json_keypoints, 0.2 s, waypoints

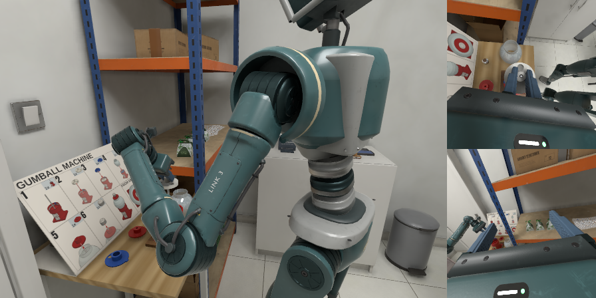R 345 -318 524, 75 66 -7, 66 -75 -1, 110. L 401 236 222, 23 -64 -73, -94 -34 0, 17. Base. Camera -194 625 526, 64 -71 -30, -74 -67 0
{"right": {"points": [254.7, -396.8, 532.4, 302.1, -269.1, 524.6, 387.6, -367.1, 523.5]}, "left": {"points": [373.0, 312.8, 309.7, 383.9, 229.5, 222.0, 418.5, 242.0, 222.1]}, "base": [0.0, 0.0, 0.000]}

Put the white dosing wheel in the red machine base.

{"left": {"points": [373.0, 312.8, 296.7, 391.8, 232.4, 209.0, 410.6, 239.2, 209.1]}}
